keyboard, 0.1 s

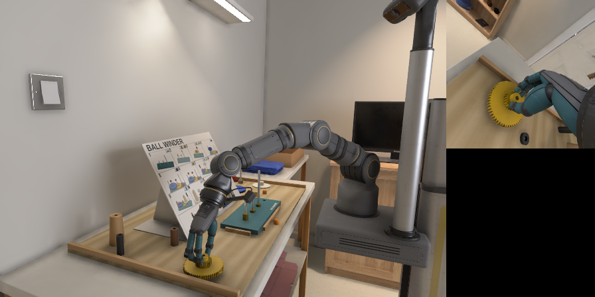R -42 340 618, 0 100 0, -56 0 -83, 20, tips 13 25 104, 20 56 105, 5 58 106. Base. Camera 391, 0 15 99, 100 -1 0

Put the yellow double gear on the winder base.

> d7 r9 w18 q2 x15
